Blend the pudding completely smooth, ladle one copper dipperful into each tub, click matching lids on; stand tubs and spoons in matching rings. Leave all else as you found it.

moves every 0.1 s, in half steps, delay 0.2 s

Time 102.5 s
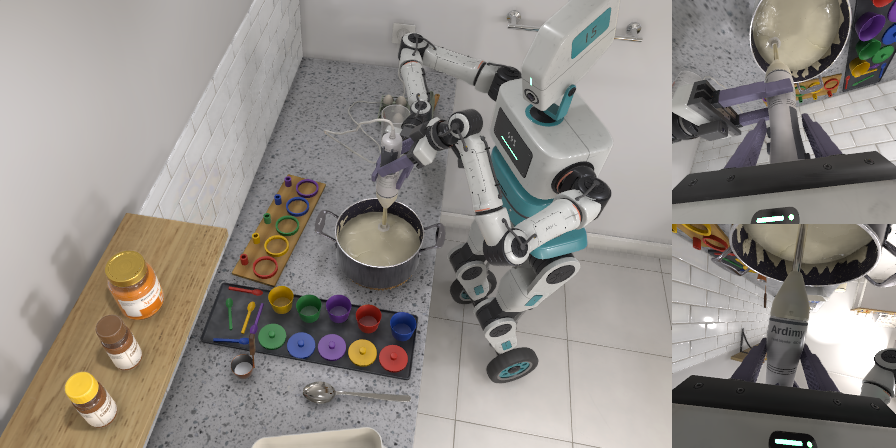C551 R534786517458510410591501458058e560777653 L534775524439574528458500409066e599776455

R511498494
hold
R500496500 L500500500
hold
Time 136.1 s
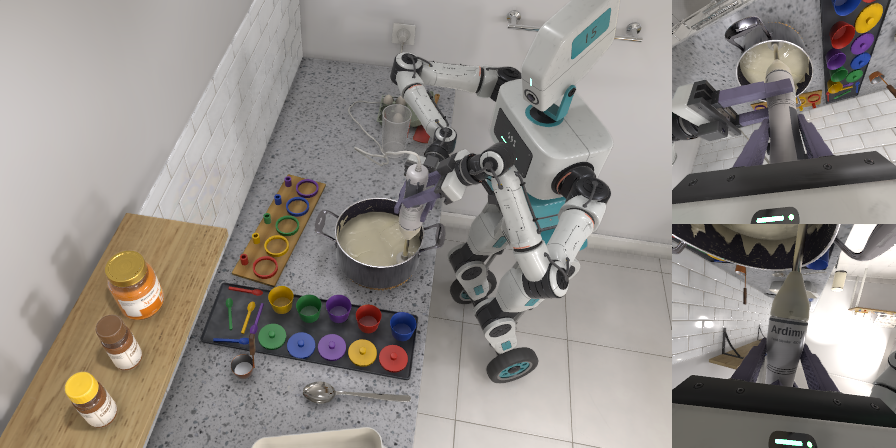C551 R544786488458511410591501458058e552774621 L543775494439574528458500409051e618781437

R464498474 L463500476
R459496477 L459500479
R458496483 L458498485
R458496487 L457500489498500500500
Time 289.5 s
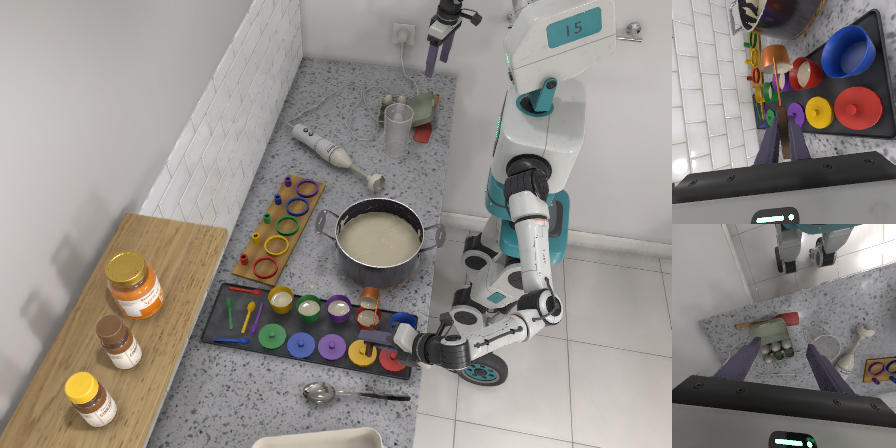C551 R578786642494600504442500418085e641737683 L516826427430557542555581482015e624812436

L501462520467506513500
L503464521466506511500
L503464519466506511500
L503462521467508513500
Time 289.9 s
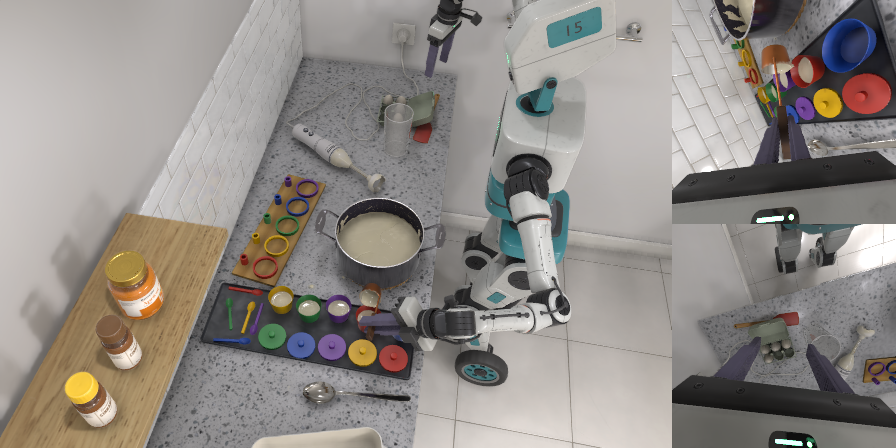C551 R578786642494600504442500418085e641736683 L517818432426560529547578459015e629812437

L503462521467508513500
L501464520468508511500
L500462524468510509500
L495462532470516507500e480498497
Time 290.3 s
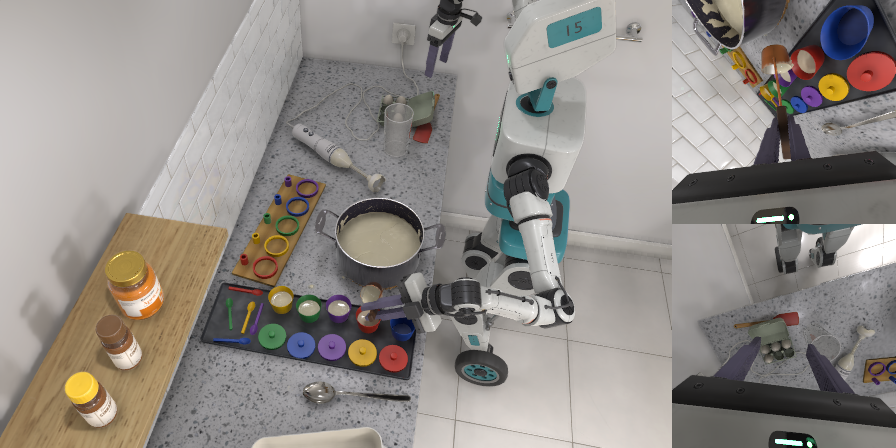C551 R578786642494600504442500418085e641736683 L517810436421559518537568437015e631812437

L492462539475522504500e466494495
L488462547478526498500
L486460550480530497500
L485460552481532495500
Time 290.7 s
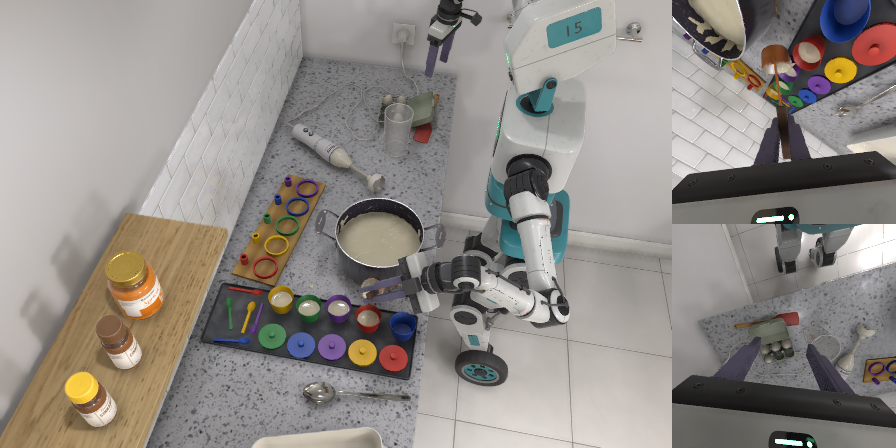C551 R578786642494600504442500418085e641737683 L515802444422561518524554420015e625810436

L486460550481530495500
L486460550481530495500
L486460550480530497500
L486462548478530496500
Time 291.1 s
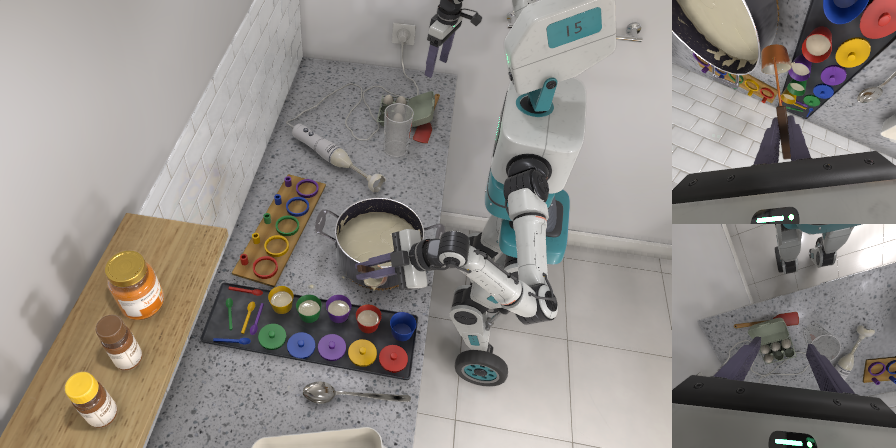C551 R578786642494600504442500418085e641737683 L512793455430567525506541409015e614799434

L488462549479530494500
L487468553481530495500
L486476559481530495500
L488494571479528491500
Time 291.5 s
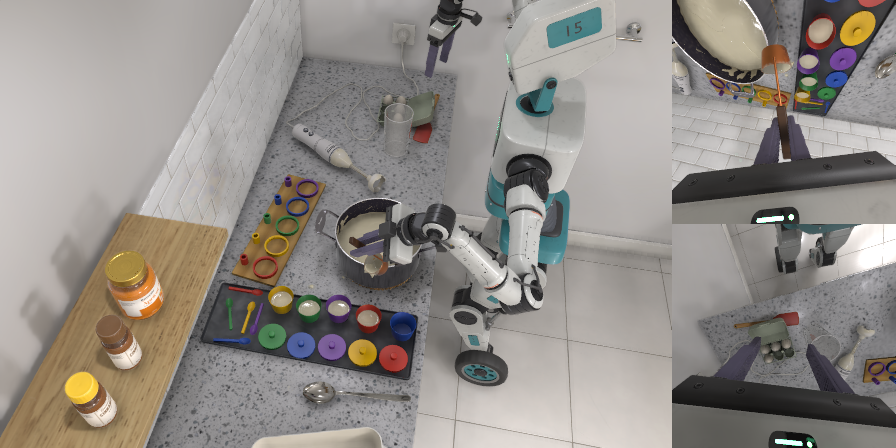C551 R578786642494600504442500418085e641737683 L510785467439574529485526405015e603788434

L493514582480528489500
L493530592480526489500
L492538596480526489500
L494540598480526487500
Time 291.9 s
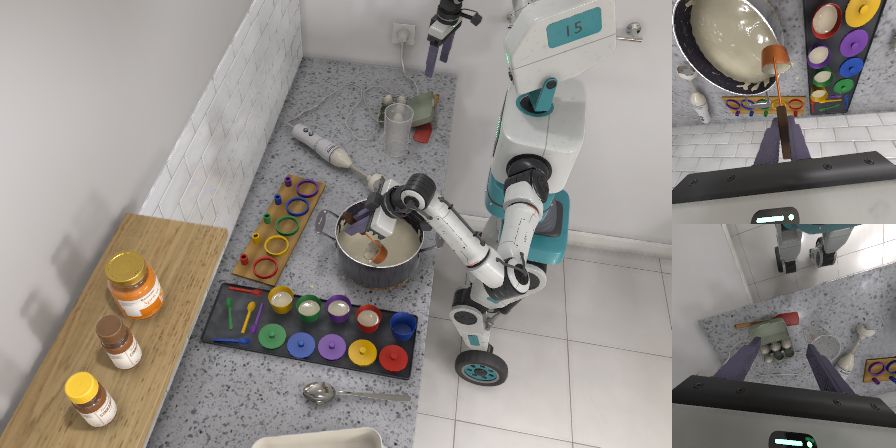C551 R578786642494600504442500418085e641737683 L507787484452583528467513407015e593778438

L494542596480524487500
L495550582483520491500
L498562562489516494500
L502576535496512499500e498502502
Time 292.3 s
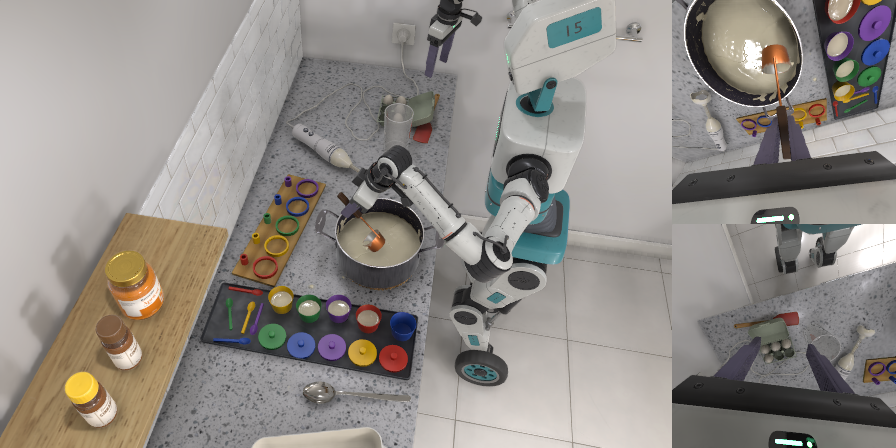C551 R578786642494600504442500418085e641737683 L506797504464591522451502413015e582768445

L506586513501506506500e521520483
L508580499506502511500e535540471
L509568495510500514500
L507540497
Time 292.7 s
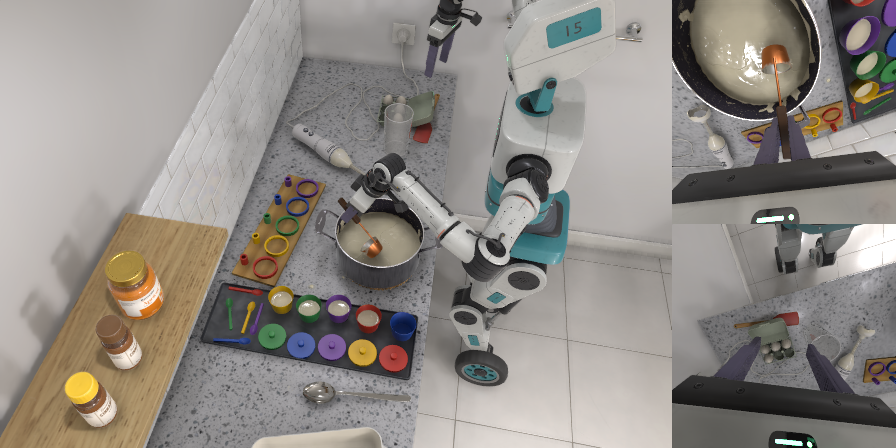C551 R578786642494600504442500418085e641737683 L507814509462589524446500416015e585772442

L502512498502500502500
L500500500
hold
L500500498502500502500
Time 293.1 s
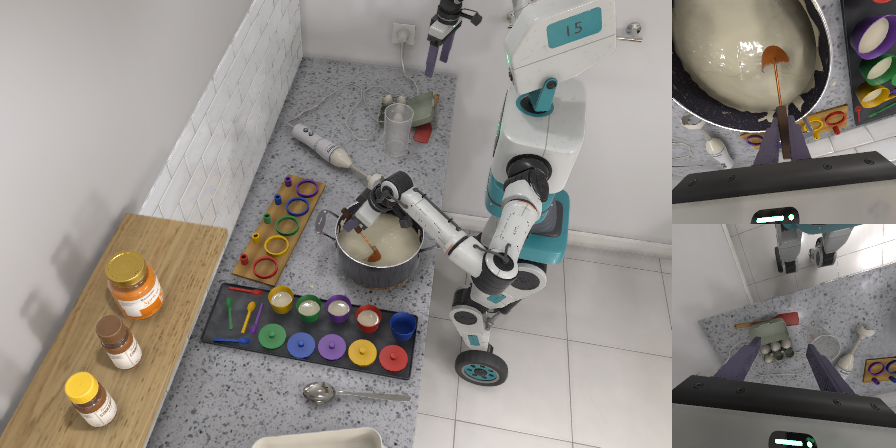C551 R578786642494600504442500418085e641737683 L508820509458587526446500416015e589777440

L505504497506500511500
L509506493513500520500
L513496492520500528500
L516490490521500532500
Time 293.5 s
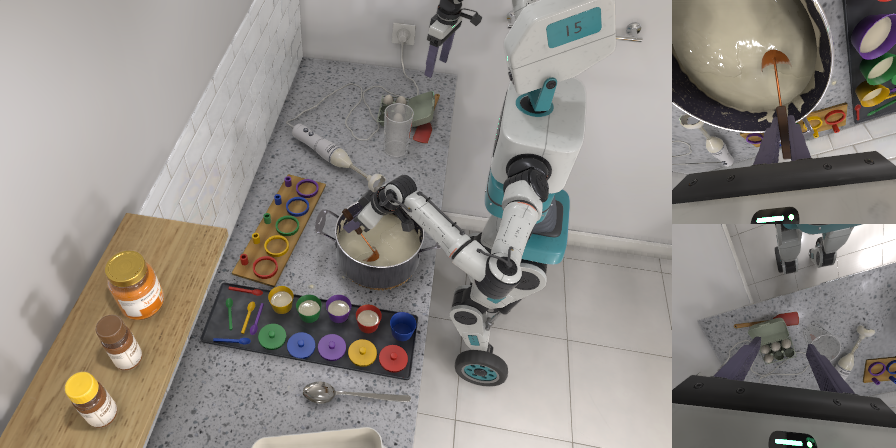C551 R578786642494600504442500418085e641737683 L509820508451582530446500416015e594782437

L516492490521500534500
L516494490521502532500
L518498489521502532500
L520500487521500532500
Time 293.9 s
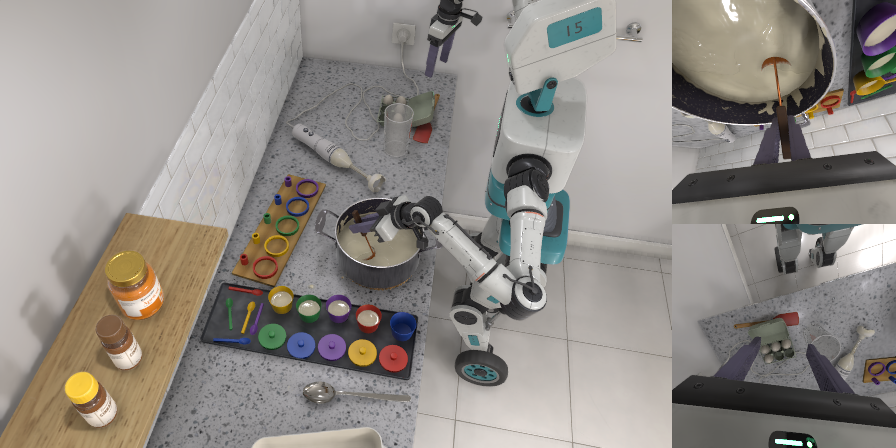C551 R578786642494600504442499418085e641737683 L512817506434562542446500416015e613800434

L523502485521500530500e601572527
L525504484520502528500e597564536
L525506484518502527500e588560545
L523506485516500525500
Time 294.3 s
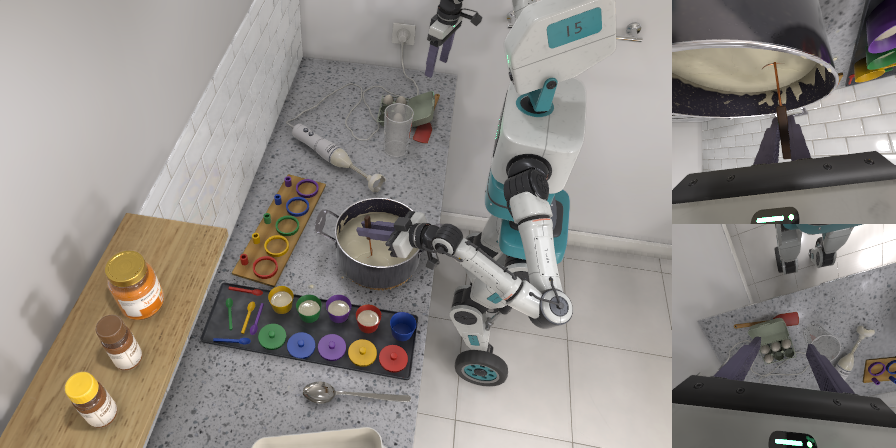C551 R578786642494600504442500418085e641737683 L517817502422537550446500416015e634817440

L518504487511500518500
L511500492507500509500
hold
L500500500500500502500
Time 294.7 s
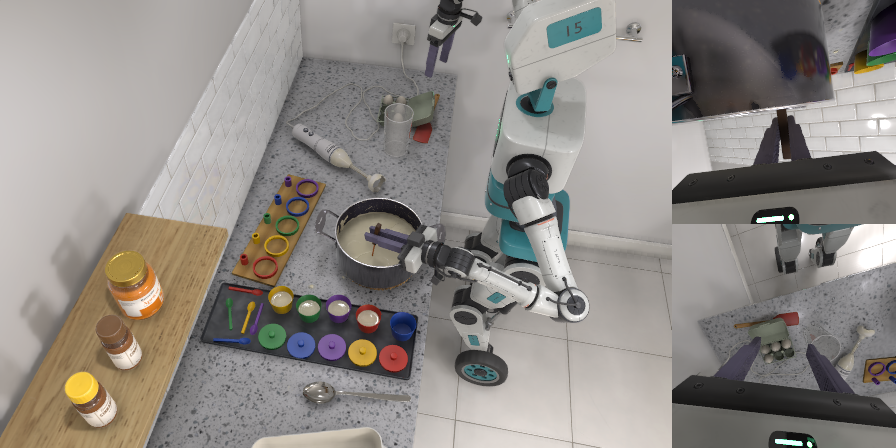C551 R578786642494600504442500418085e641737683 L521817500418521553446501416015e647826448

L500500500
hold
hold
hold
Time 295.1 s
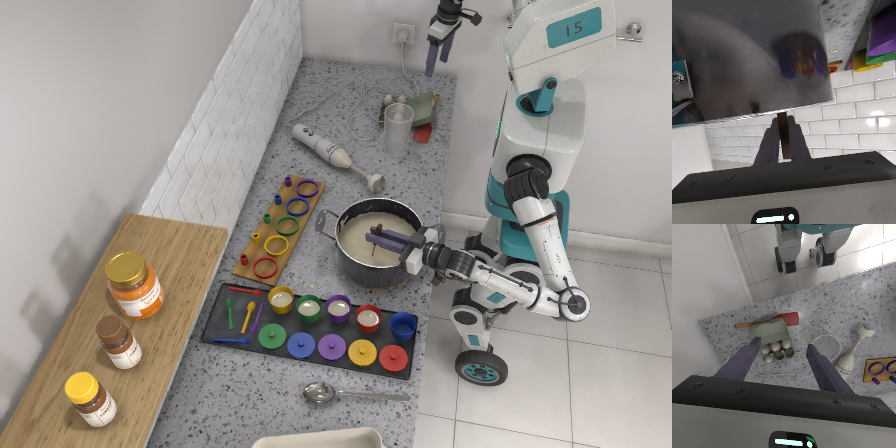C551 R578786642494600504442500418085e641737683 L521817500418520553446500416015e647826448

L500488500
L500472500
L500444500
L502420500
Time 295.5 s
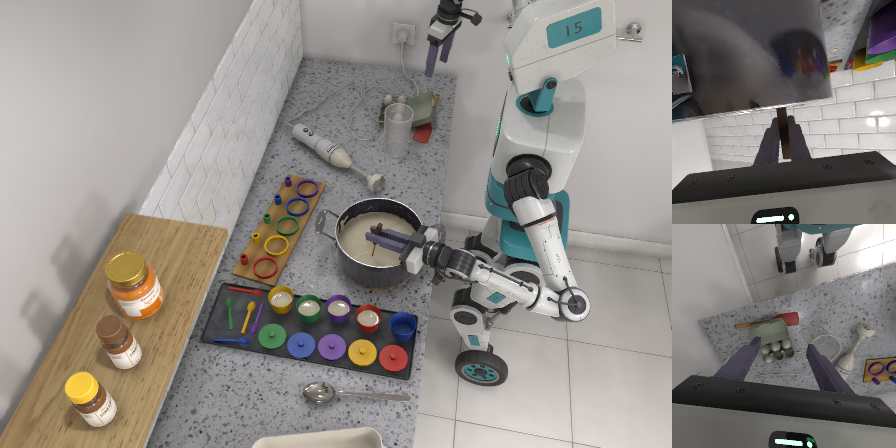C551 R578786642494600504442500418085e641737683 L521815500418521553446500416015e646826448

L505406497502502502500e466470474
L508404489502504502500
L517420470502512502500
L530436452500520500500
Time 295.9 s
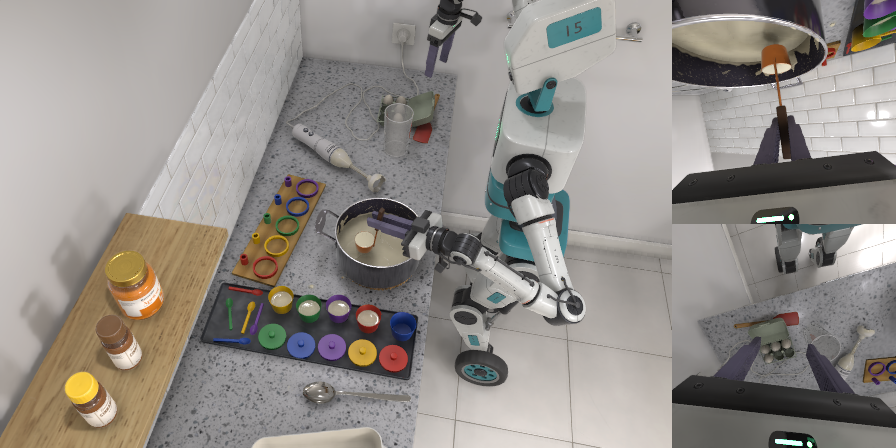C551 R578786642494600504442500418085e641737683 L522796499419521554445500417015e639820442

L542456432502522498500
L548474417504520499500
L548488406509514495500
L544494402510506491500
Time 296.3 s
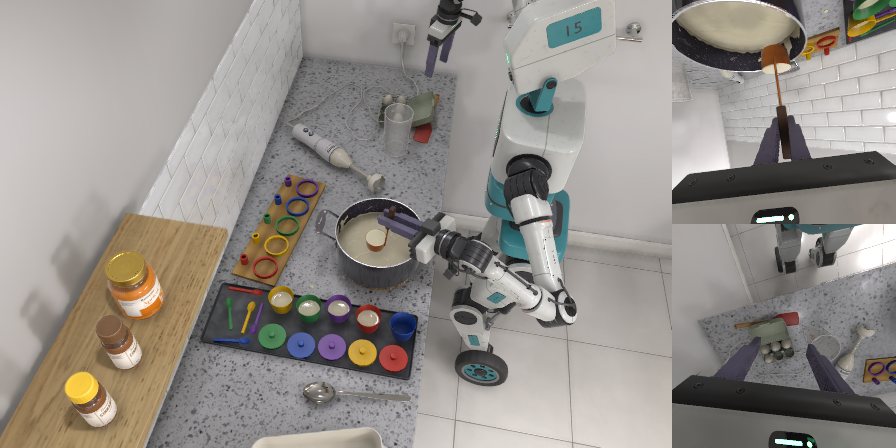C551 R578786642494600504442500418085e641737683 L531785485428521566433503426015e635821442

L540500401510500487500e511490498
L540504401512496486500e513484494
L539506399512496486500e510482491
L536510403513496484500
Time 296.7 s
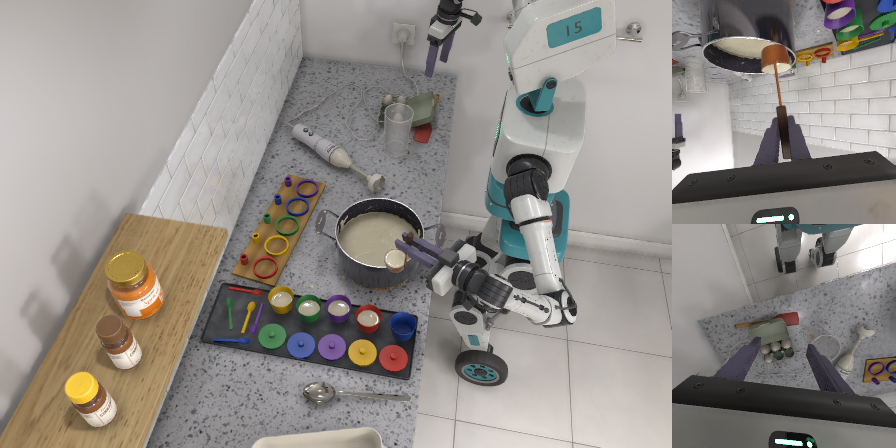C551 R578786642494600504442500418085e641737683 L540784464431522569432514428015e637820442

L524520417515494482500
L509532433518492479500
L492546448522492477500
L480558462524492476500
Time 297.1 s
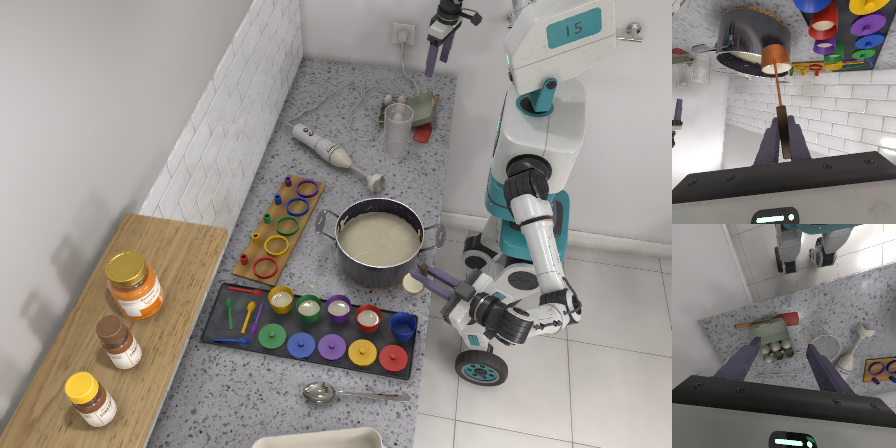C551 R578786642494600504442499418085e641737683 L546788445432523570437531429015e637816440

L474564471525490474500e502494498
L474562473523490471500
L478558474525490472500
L478552474525490474500
